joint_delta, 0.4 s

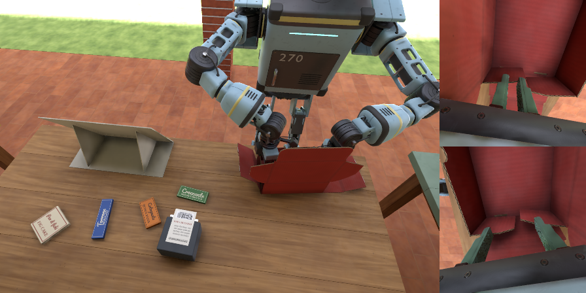R joints 106 27 -111 95 88 -69 -37, 471 -125 92, 0 0 -100, 96 26 0, 73. L joints 90 27 -90 94 74 -82 -18, 476 104 88, 2 -1 -100, -100 -8 -2, 16. Torso joints 482. Base. Camera 1016 -225 867, -61 -8 -79, -13 99 0

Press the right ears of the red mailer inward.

R493494500481494507490493 L492498495482501504489501 T499 B500500500
